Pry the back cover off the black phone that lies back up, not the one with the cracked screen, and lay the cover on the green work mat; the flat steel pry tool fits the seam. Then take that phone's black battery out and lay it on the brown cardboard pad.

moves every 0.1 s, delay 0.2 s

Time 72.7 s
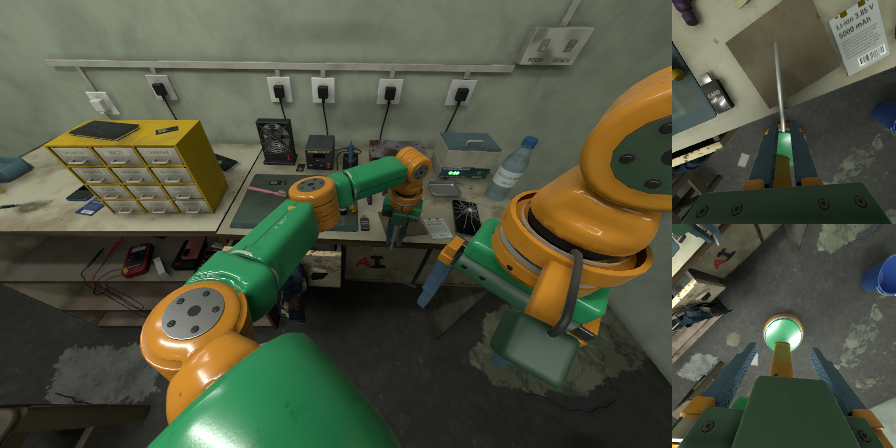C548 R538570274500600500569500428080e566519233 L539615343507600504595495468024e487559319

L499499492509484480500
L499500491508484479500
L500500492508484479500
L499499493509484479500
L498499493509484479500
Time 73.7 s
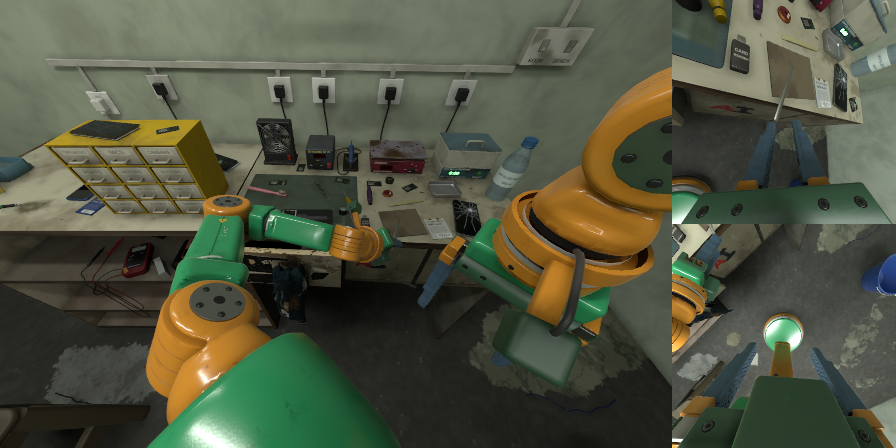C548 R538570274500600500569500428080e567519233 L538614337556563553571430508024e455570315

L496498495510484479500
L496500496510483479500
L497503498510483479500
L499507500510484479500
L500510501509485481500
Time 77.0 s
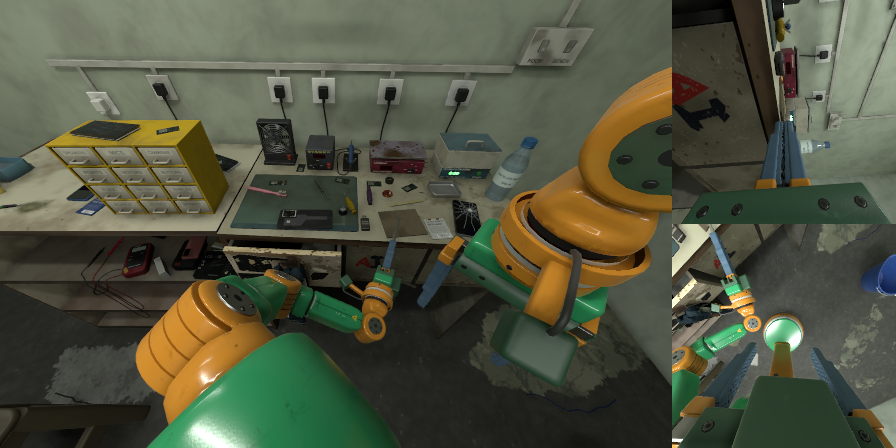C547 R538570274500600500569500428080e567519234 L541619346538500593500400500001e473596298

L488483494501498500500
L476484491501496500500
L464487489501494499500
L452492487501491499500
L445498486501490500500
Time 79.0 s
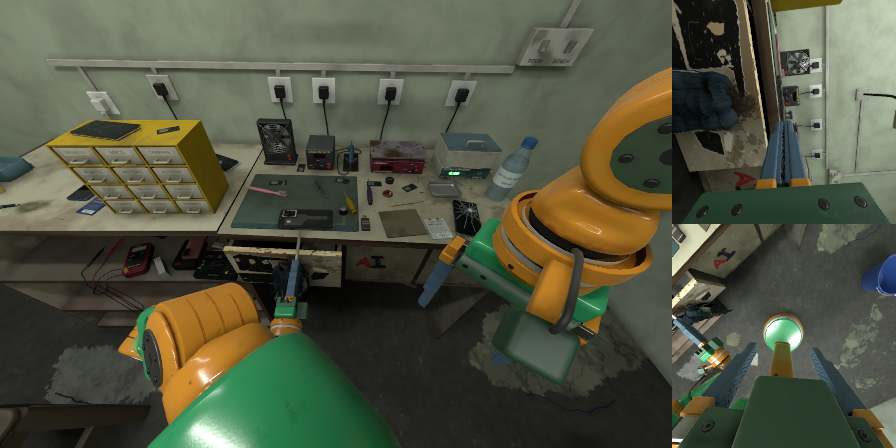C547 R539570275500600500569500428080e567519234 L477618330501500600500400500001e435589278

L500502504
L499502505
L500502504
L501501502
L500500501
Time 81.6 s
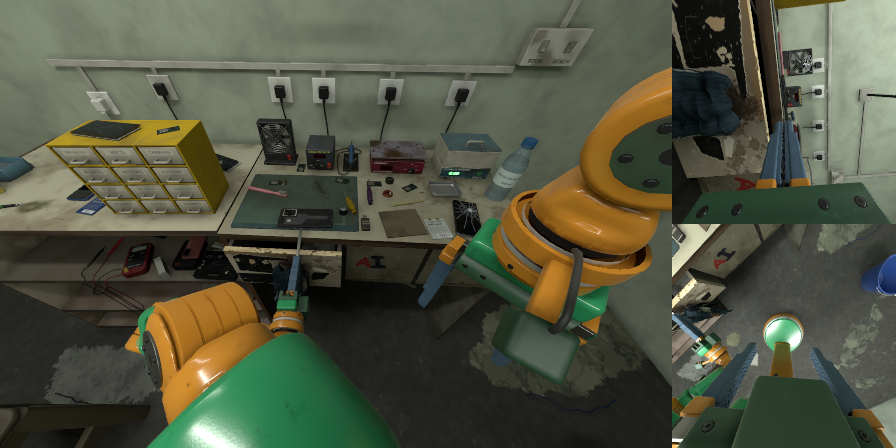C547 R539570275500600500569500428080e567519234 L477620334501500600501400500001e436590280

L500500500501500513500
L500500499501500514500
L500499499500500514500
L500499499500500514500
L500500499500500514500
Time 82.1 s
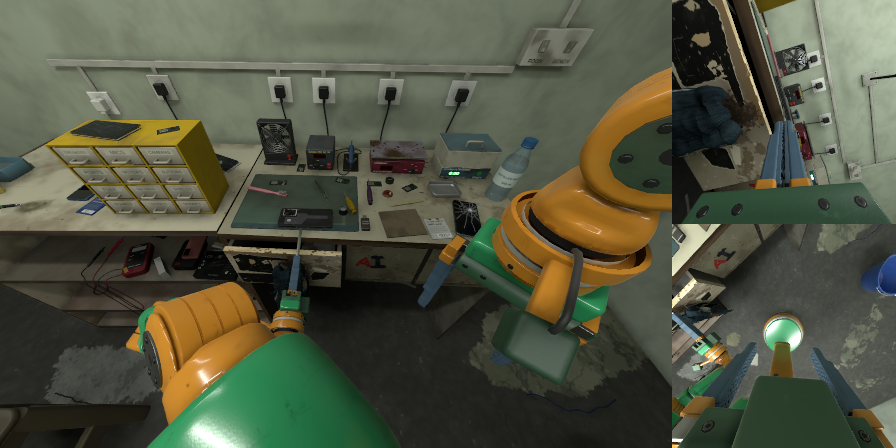C547 R539570275500600500569500428080e567519234 L477620334501500600523403500001e436589280

L500500499500500514500
L500499499500500513500
L500499499501500513500
L500500500501500513500
L500500500500500512500
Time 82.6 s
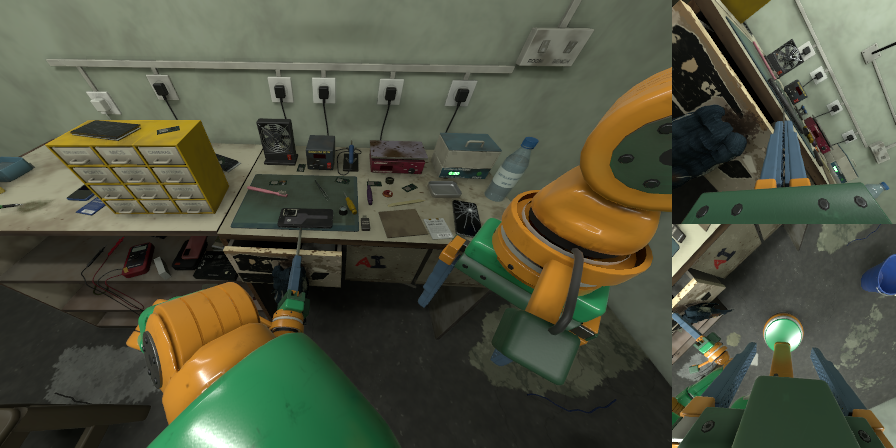C547 R539570275500600500569500428080e567519234 L477620334501500600548412500001e436589281

L500499499500500510500
hold
hold
hold
L500500498500500494500
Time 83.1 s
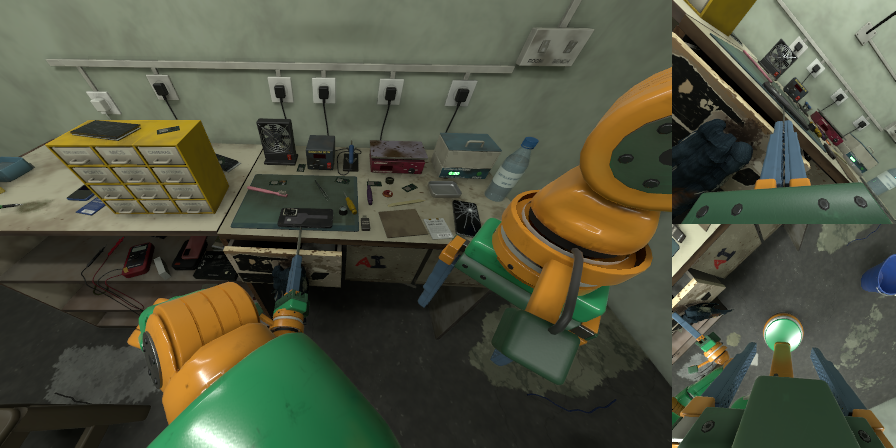C547 R539570275500600500569500428080e567519234 L477620334501500600561421499001e436589281

L500499498500500487500
L500499498500500480500
L500498498500500474500
L500498498500500471500
L500498499500500472500
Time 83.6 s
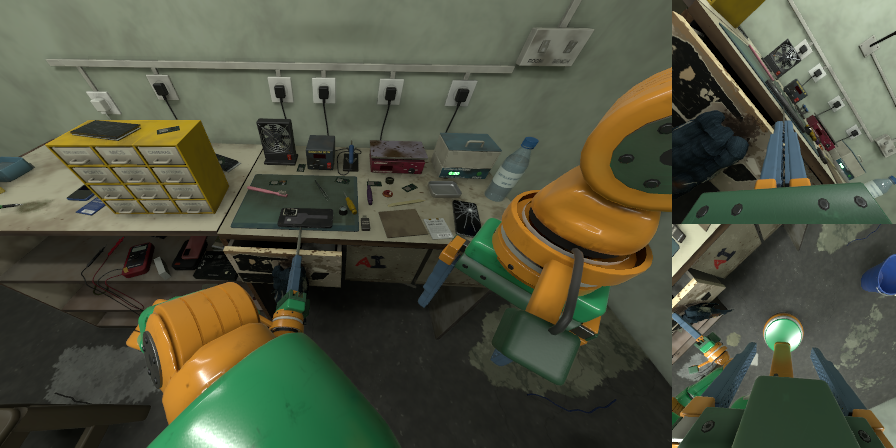C547 R539570275500600500569500428080e567519234 L477620334501500600542409500001e435589280

L500499499500500477500
L501499499500500484500
L500499499500500491500
hold
hold
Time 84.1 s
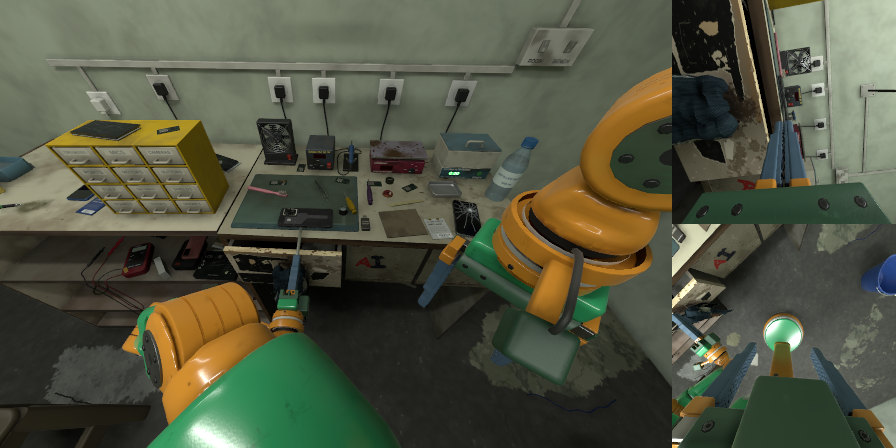C547 R539570275500600500569500428080e567519234 L477619334501500600501400500001e435589279

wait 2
L501500500
hold
L500500500
hold
L500500500
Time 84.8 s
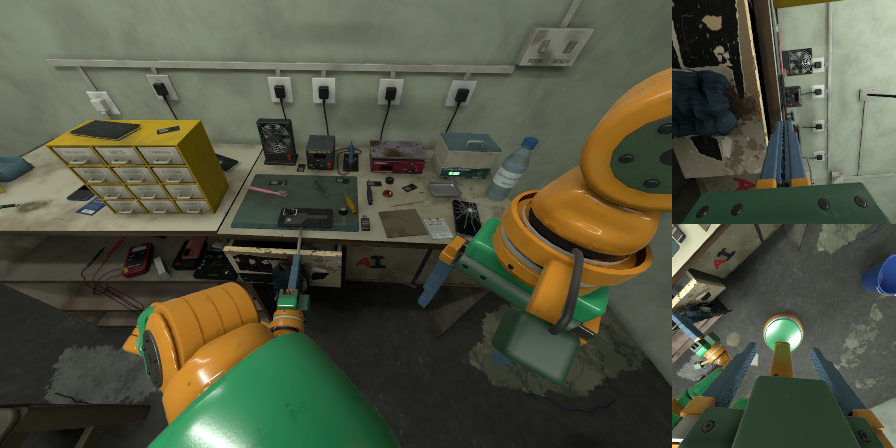C547 R539570275500600500569500428080e567519234 L477619335501501600500400501001e435589280

hold
L500500500
L500500500
L500500500
L499500500
L499500500
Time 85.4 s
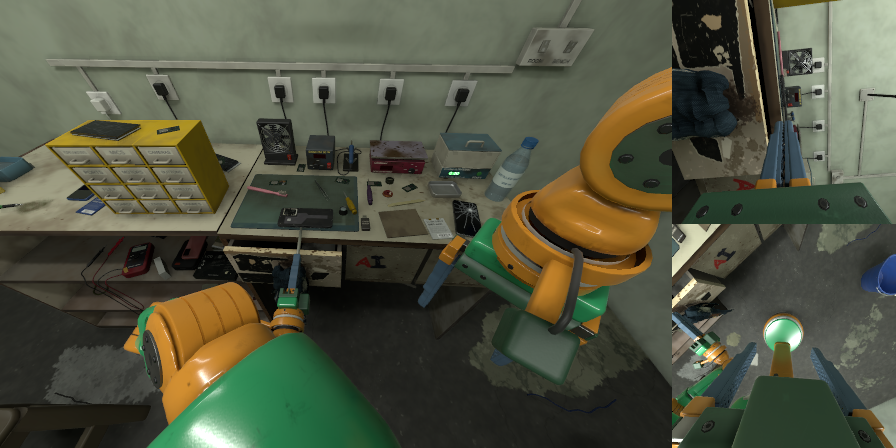C547 R539570275500600500569500428080e567519234 L477620335501500600500400500001e435589280

L500500501
hold
hold
hold
L500500499500500504500
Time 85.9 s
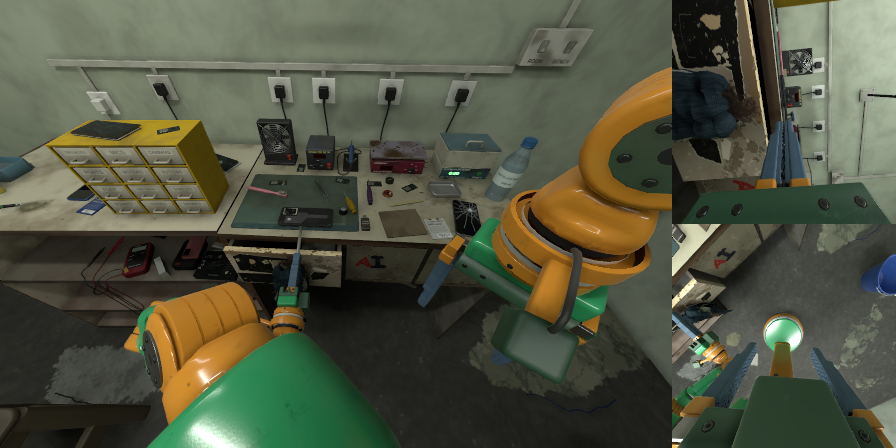C547 R539570275500600500569500428080e567519234 L477620336501500600500400500001e435589280

L500500499500500508500
L500500499500500511500
L500500499500500513500
L500500499500500514500
L500500500500500514500
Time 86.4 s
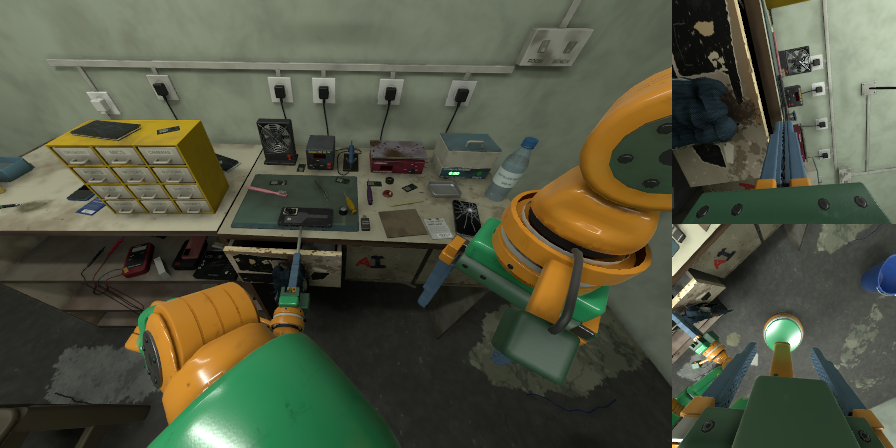C547 R539570275500600500569500428080e567519234 L477620336501500600512401500001e435589280

L500500500500500514500e502500505
L500500499500500514500
L500500499500500515500
L500500499499500514500
L500500499499500514500
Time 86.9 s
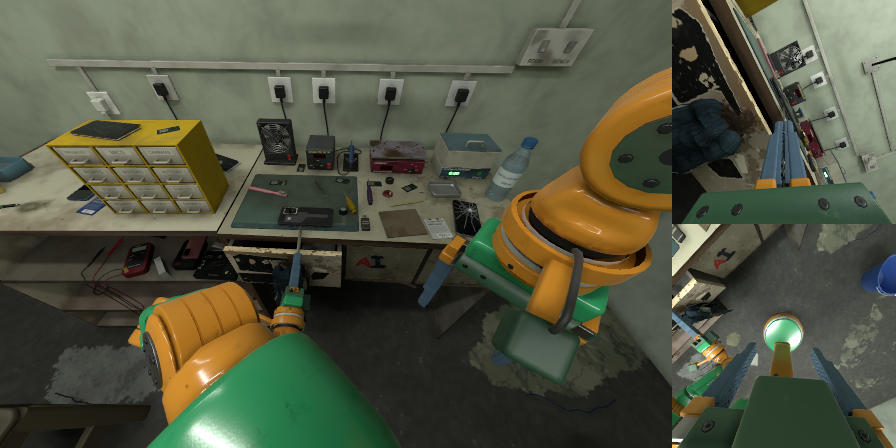C547 R539570275500600500569500428080e567519234 L477620336501500600538408499001e436589282

L500500500500500514500
L500500500500500512500
L500500499500500509500
hold
L500500499499500501500
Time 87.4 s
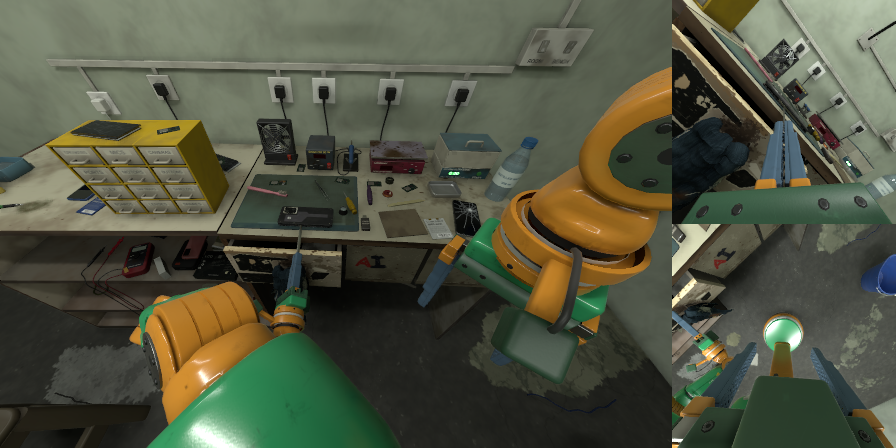C547 R539570275500600500569500428080e567519234 L477620336501500600560420499001e436589282

hold
hold
L500501499500500497500
L500500499500500493500
L501500499499500487500
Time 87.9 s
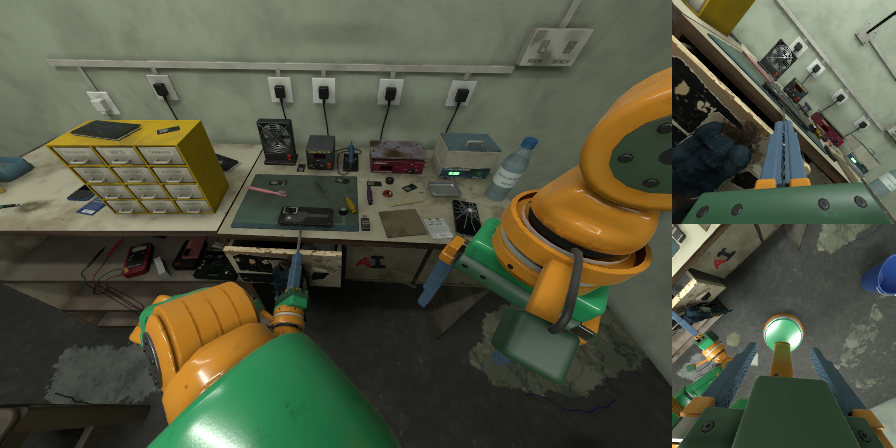C547 R539570275500600500569500428080e567519234 L477620336501500600561421499001e436589282

L500500499499500481500
L500500498499500476500
L500499498500500474500
L500499498500500475500
L500499497499500477500
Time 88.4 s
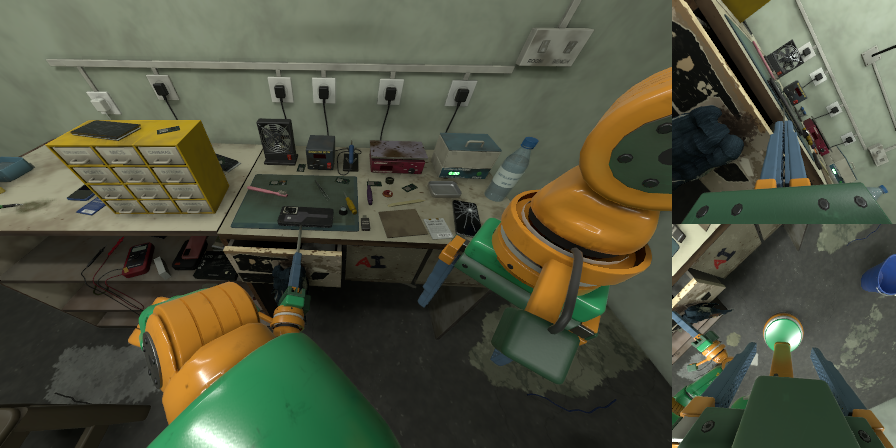C547 R539570275500600500569500428080e567519234 L477620336501500600532405500001e436589281

L501498495500500483500
L501496494500500490500
L503491494500500495500
L507485495501501498500
L518482498501503500500
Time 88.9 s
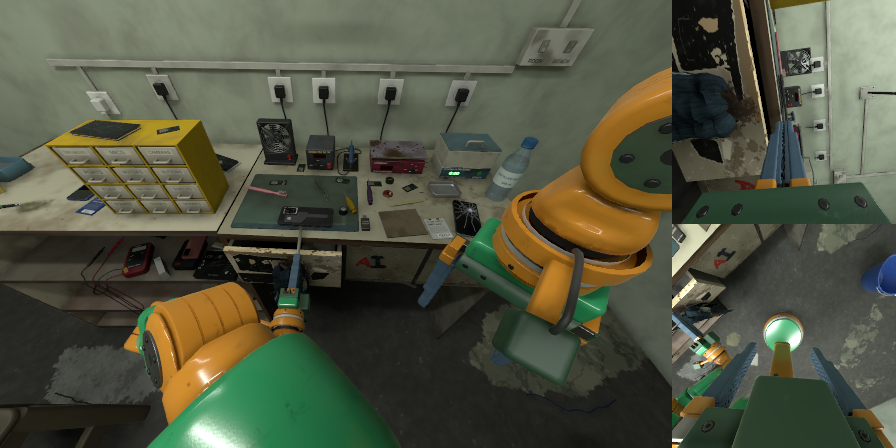C547 R539570275500600500569500428080e567519234 L477618334501501600501400501001e435589280

L530483502501505501500
L543487505501508500500
L552493507500510500500e522515509
L558497508500511500500e527516510
L560498508500512500500
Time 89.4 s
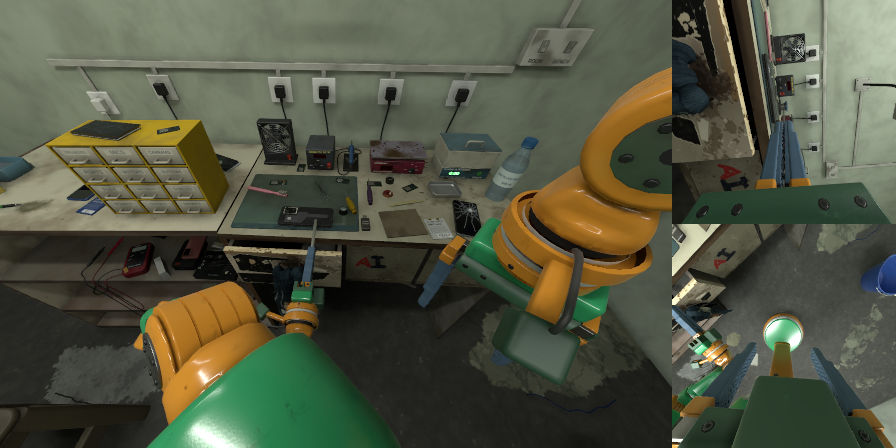C547 R539570275500600500569500428080e567519234 L493611335509500600500400500001e441594282

L561499507500513500500
L559500507500513500500
L555503508500511500500
L550507509500510501500
L539513509499508501500
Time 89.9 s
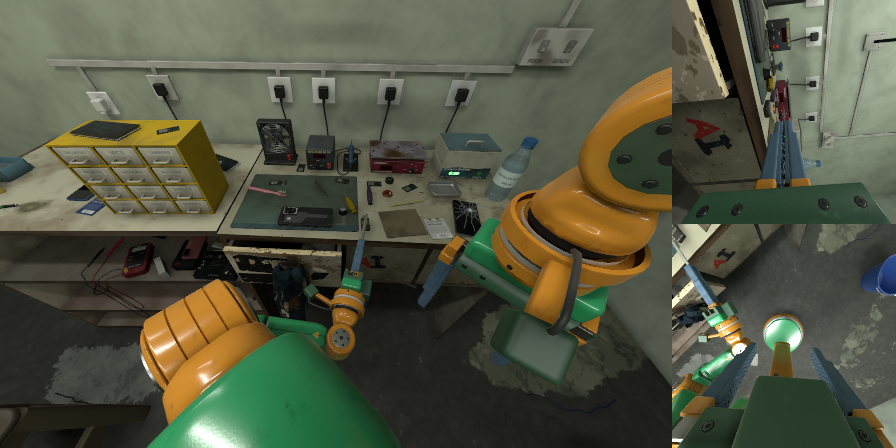C547 R538570275500600500569500428080e567519234 L524610340529500596500400500001e459601286

L528518509
L517518507
L509515504
L504511502
L501507500
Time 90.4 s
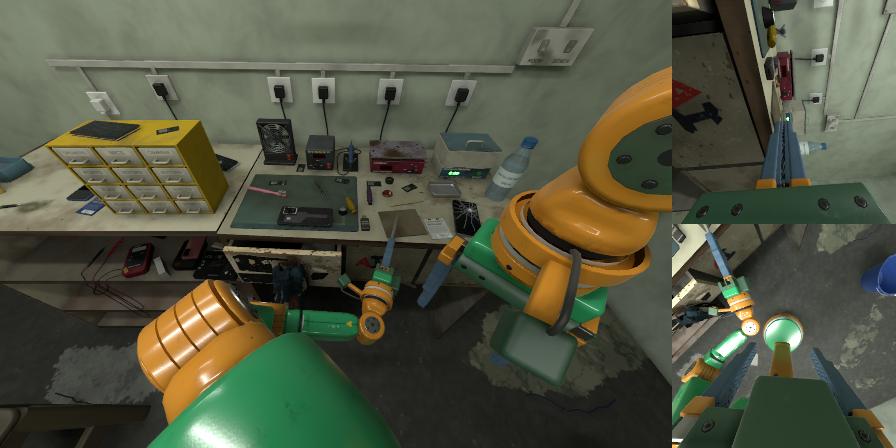C547 R538570274500600500569500428080e567519234 L540617345536500593500400500001e470602287

L500503499500501500500
hold
hold
L500500499499500500523
hold
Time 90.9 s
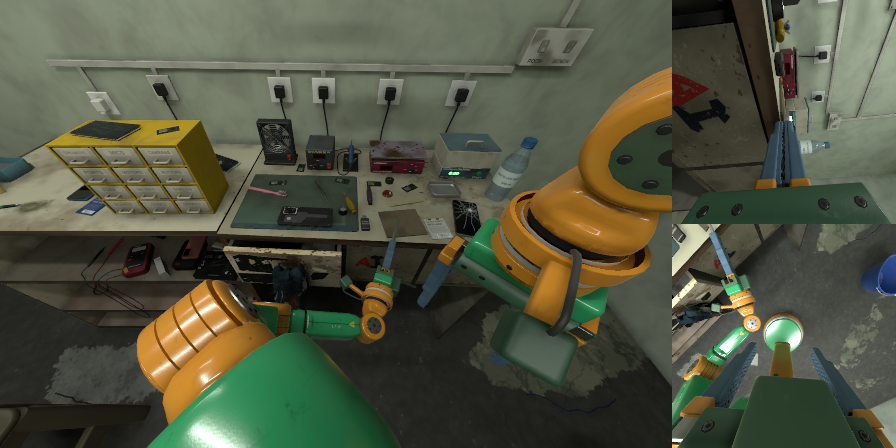C547 R538570274500600500569500428080e567519234 L541619346537499593500400499001e471602287

hold
hold
hold
L498500495
L497499491
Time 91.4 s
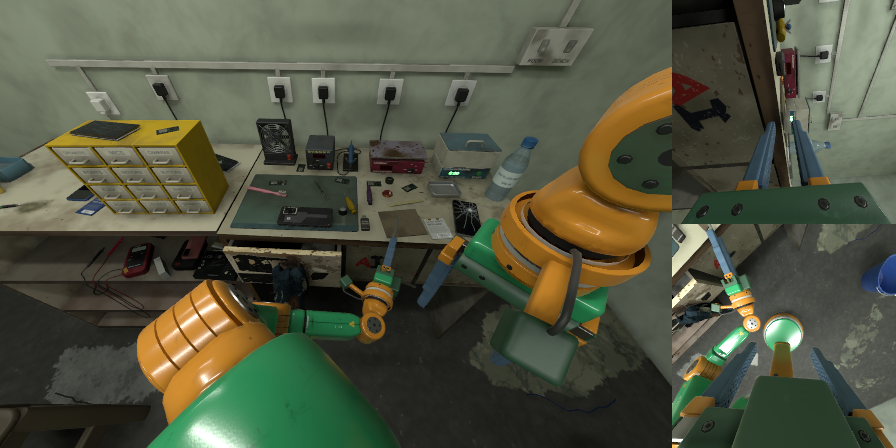C547 R538570274500600500569500428080e567519234 L541619346537500593500400500024e470602287

L495498486499500501500
L493495482497499501500
L492490481492497502500
L491485484486496503540e493500496
L488483493480495505540e496499502
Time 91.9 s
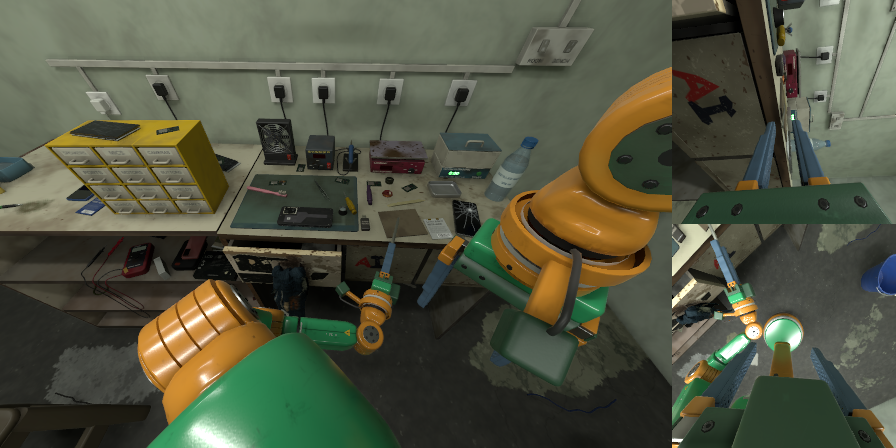C547 R538570274500600500569500428080e567519234 L538618338535507593502400507024e467603283

L483484503476494507540e502498507
L474489513474494507532e503495514
L466495520473494507500
L461497524473494507500
L458498525473493507500
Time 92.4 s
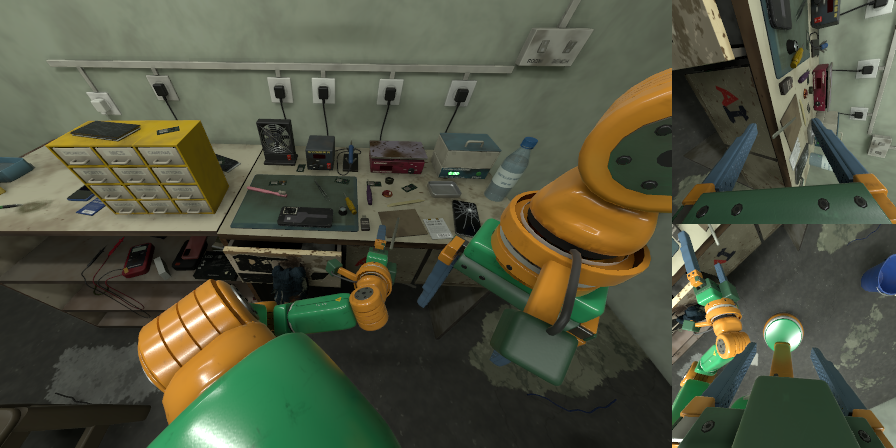C547 R538570275500600500569500428080e567519234 L526612342523552582512415551080e465601289

L457499526473493508500
L457499526473493508500
L458498525473493508500e503470535
L459497523473493507500e495460537
L460498522475493507500e496457533
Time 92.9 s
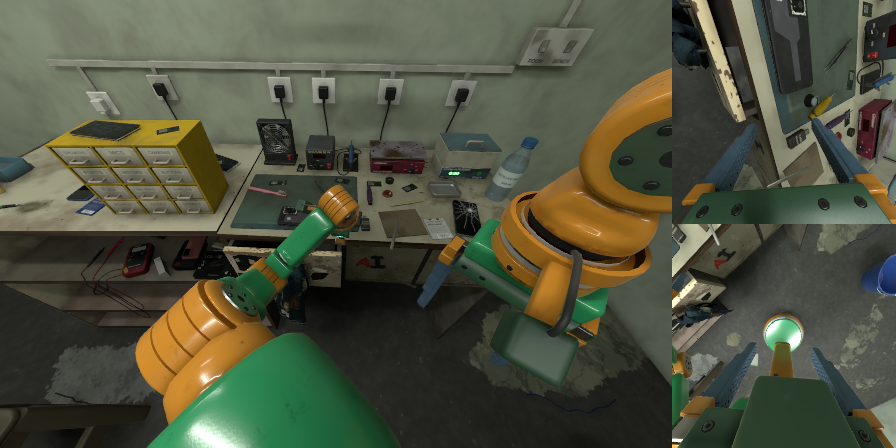C548 R538570274500600500569500428080e567519233 L504612356505589546515454587080e467589306

L463499522477493506500e503457526
L470501519481494505500e513460521
L477503516486495505500
L485504511491497504500
L492503505496499502500
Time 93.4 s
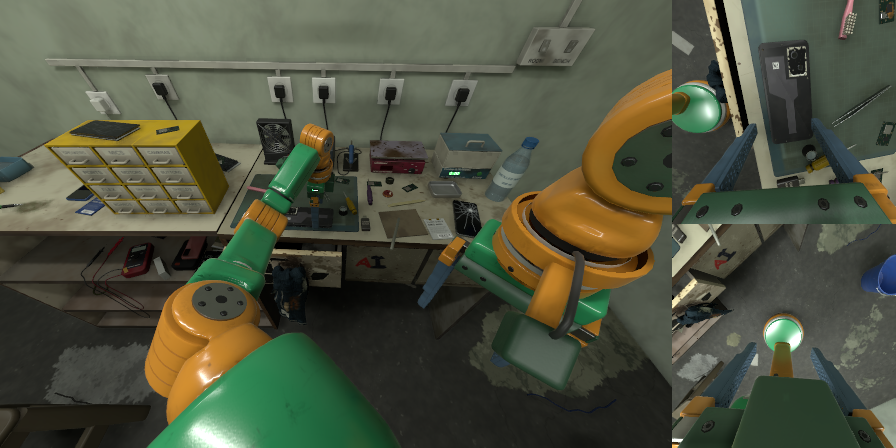C548 R538570274500600500569500428080e567519233 L487612368492599506508494599080e471567319

L496501502
L498500500501499501500
hold
hold
hold
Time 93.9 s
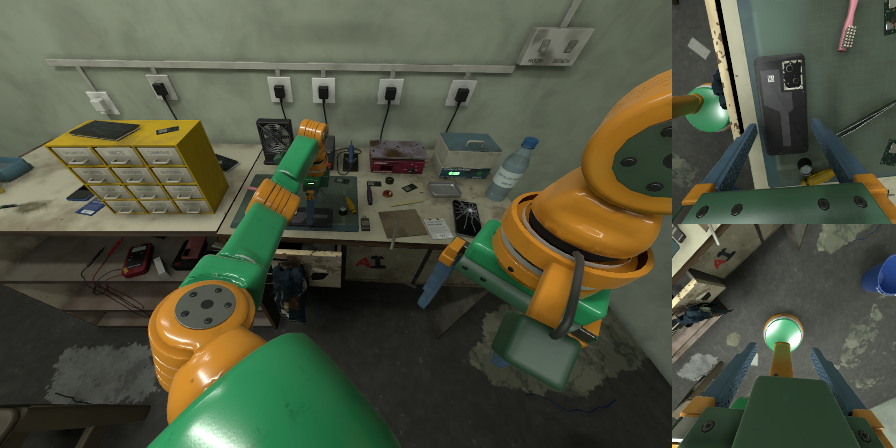C548 R538570274500600500569500428080e567519233 L485613370490599502507498600080e475562320

hold
L499499497
L499499496
hold
hold
L501503498
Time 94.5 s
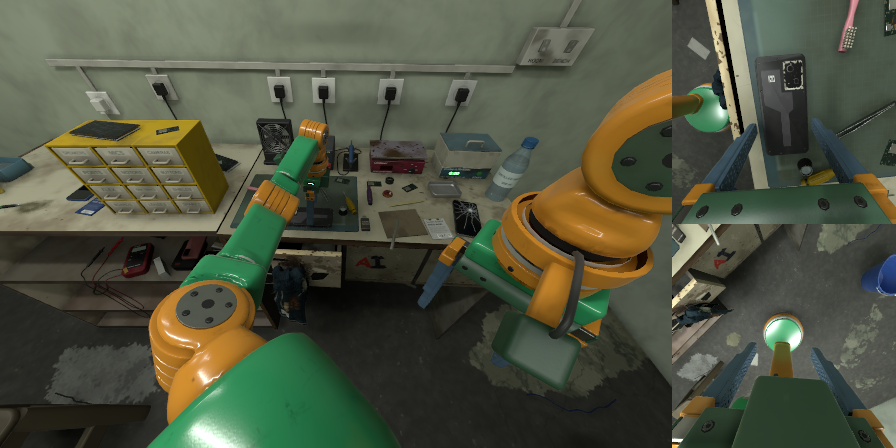C548 R538570274500600500569500428080e567519233 L485613370490599502507498600080e474563320

L502507499500501500500
L502509498
L502510498
L501508498
L500505498
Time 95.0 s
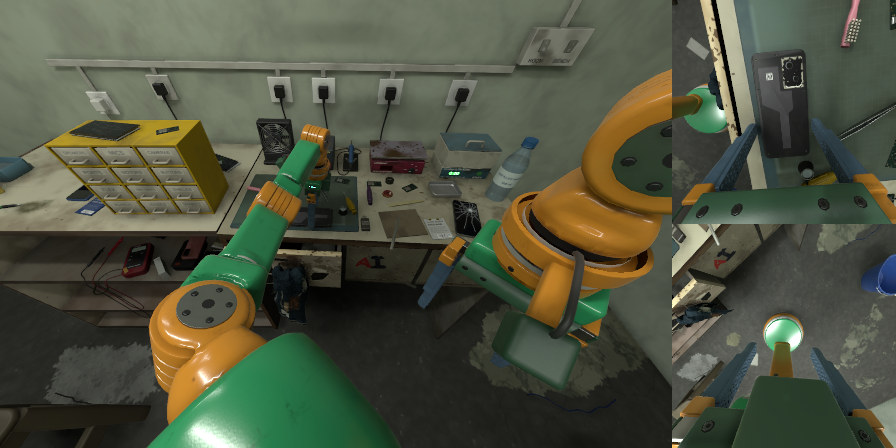C548 R538570274500600500569500428080e567519233 L485617370490599502508499600080e476564320

hold
hold
L500499498500500500492
hold
hold
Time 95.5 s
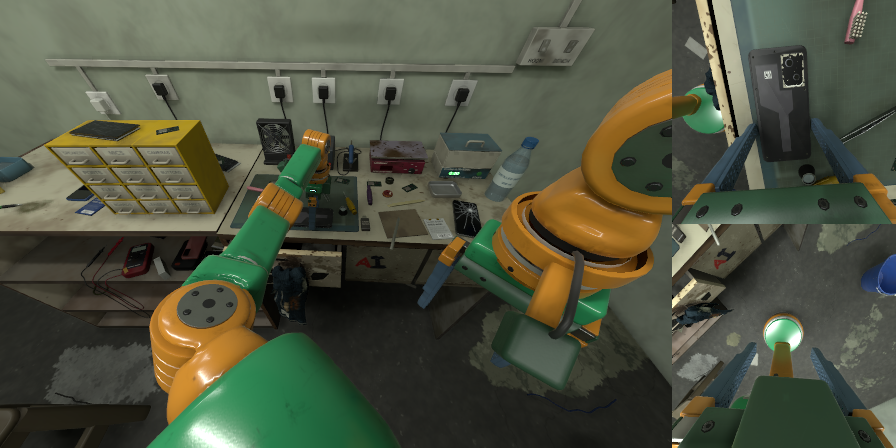C548 R538570274500600500569500428080e567519233 L485619370490599502508499600074e476564320

L499500497501501500494
hold
L499499497500500500500
hold
L500500498
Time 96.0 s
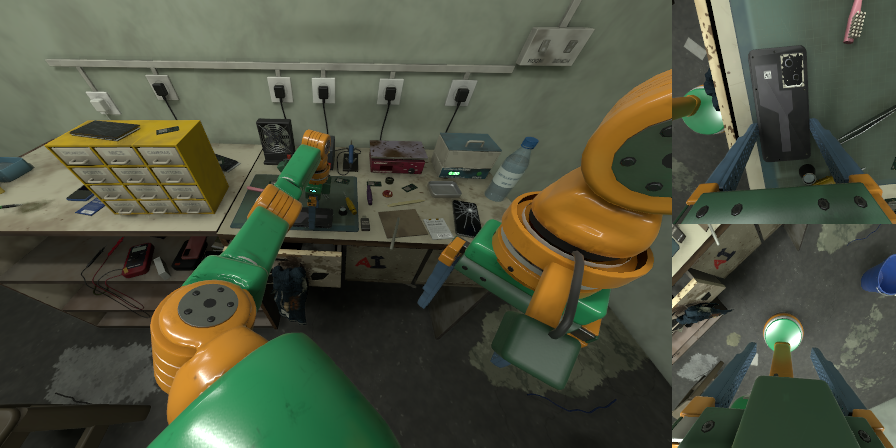C548 R538570274500600500569500428080e567519233 L485619370490599503508498600074e475564320

hold
hold
hold
L500499496
L500499494
L499499492
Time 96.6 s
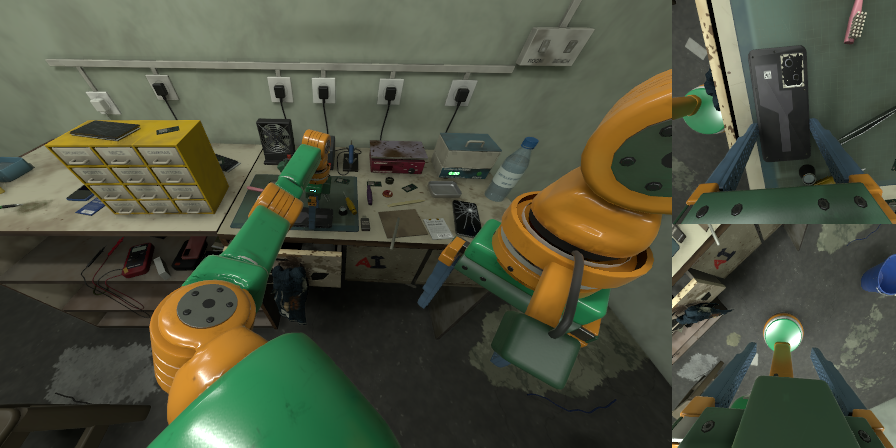C548 R538570274500600500569500428080e567519233 L485619370490599502508498600074e475565320

L499498491
L499497493
L498495495
L493493497
L487491499
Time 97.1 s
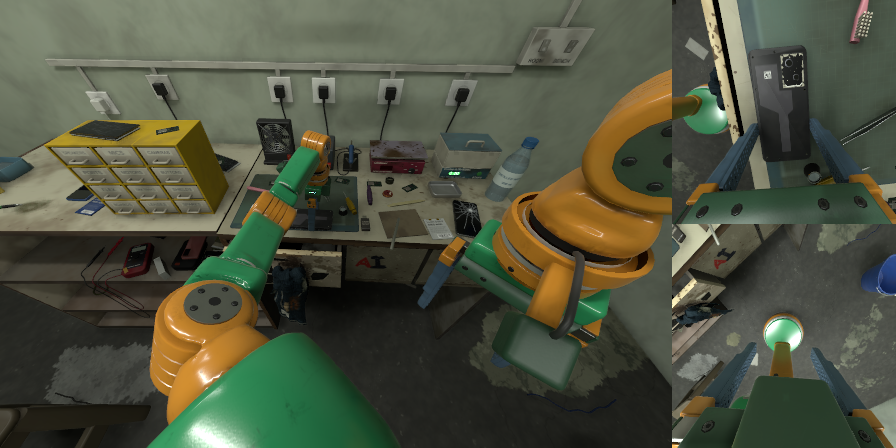C548 R538570274500600500569500428080e567519233 L485618367490599502509498600074e472568319

L483492499
L483494499
L489496499
hold
hold
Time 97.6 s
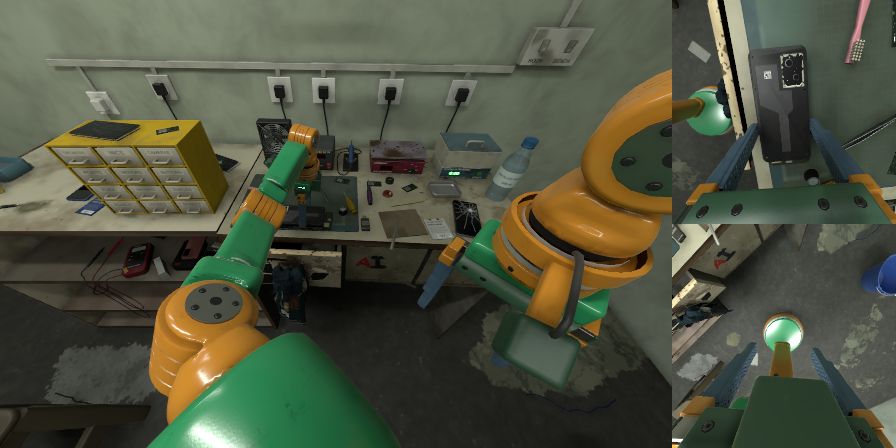C548 R538570274500600500569500428080e567519233 L478615368490599502509499600074e468566319

hold
L497498498500502500500
L492496498501506500500
L485495498501512500500
L479495498500517500500
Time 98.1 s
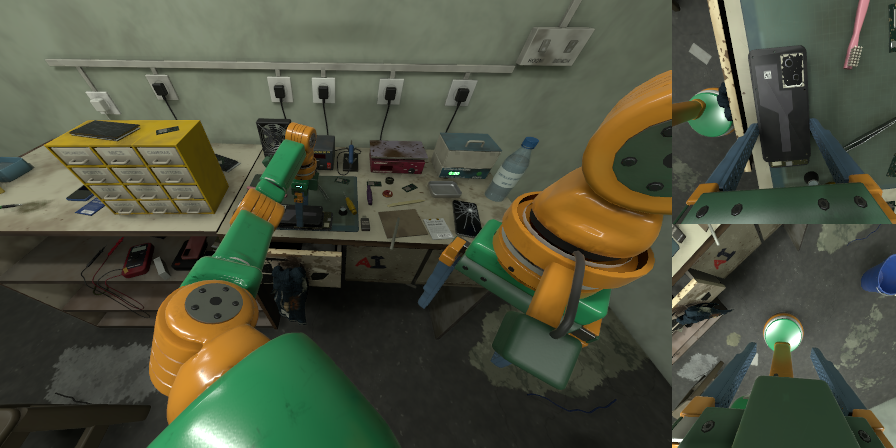C548 R538570274500600500569500428080e567519233 L477614368490599503511499599074e466567319

L474495499500523500500
L471496499500527501500
L470498498500529501500
L470499499501530501500
L471499499501530501500
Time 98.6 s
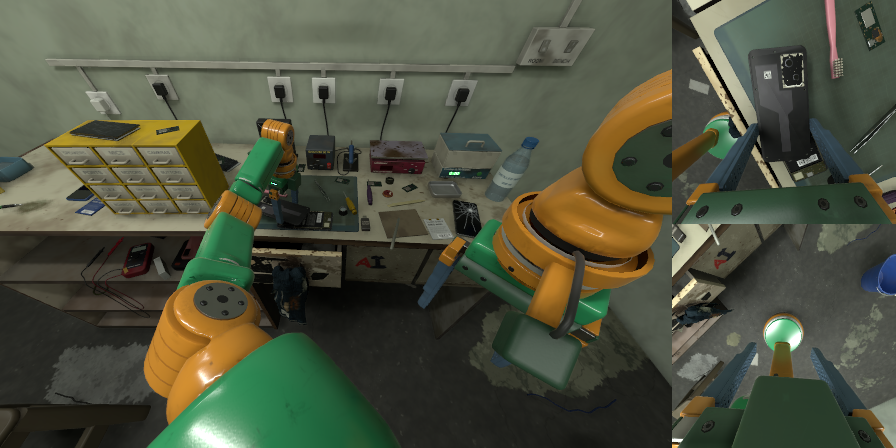C548 R538570274500600500569500428080e567519233 L464612368492599506549499587074e454565316

L471499499500530501500
L470499498500530501500
L471500498501529501500
L474501498501526501500
L478504498500522501500
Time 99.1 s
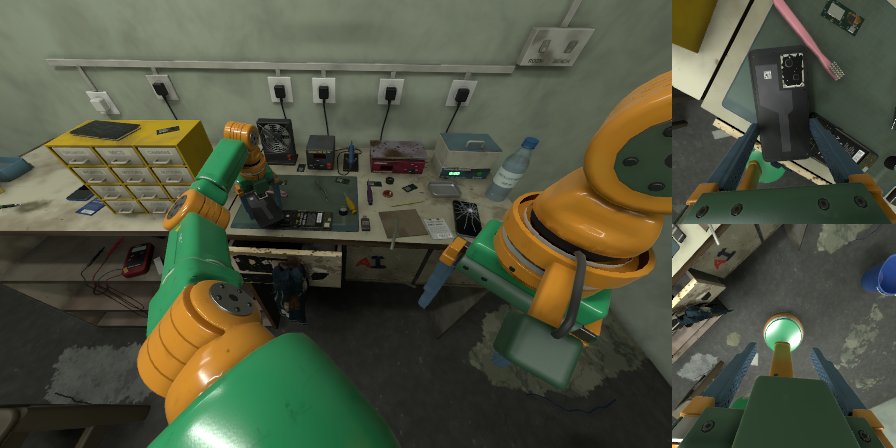C548 R539570274500600500569500428080e568519233 L448612369497599510588498547074e444561312

L485508498500515501500
L493512498500508501500
L497513498500504501500
L499512498
L500509497
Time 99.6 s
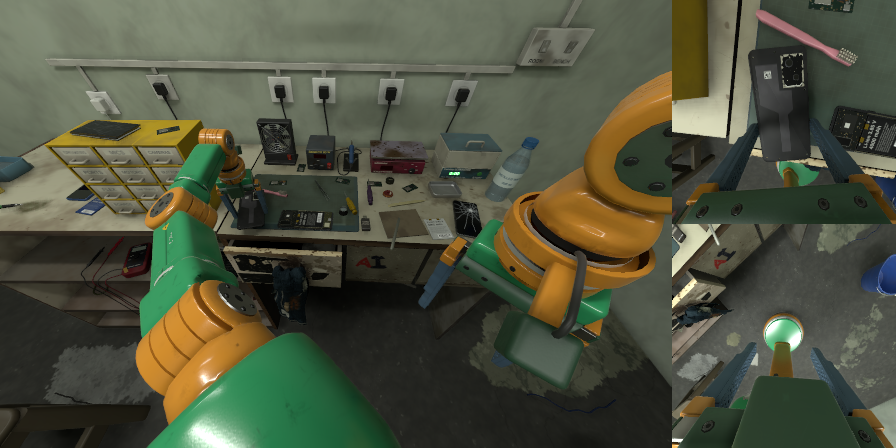C548 R539570274500600500569500428080e568519233 L440617369499599510598499519074e443561312

L501505497
hold
hold
hold
L500501497
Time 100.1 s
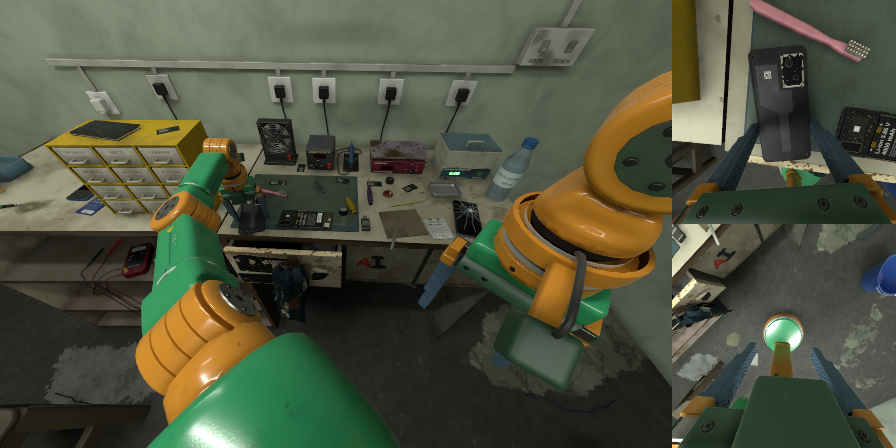C548 R539570274500600500569500428080e568519233 L439620369499599510598499518074e443562312

L500502497
hold
hold
L500500497500500499510
L500499497
L499497498
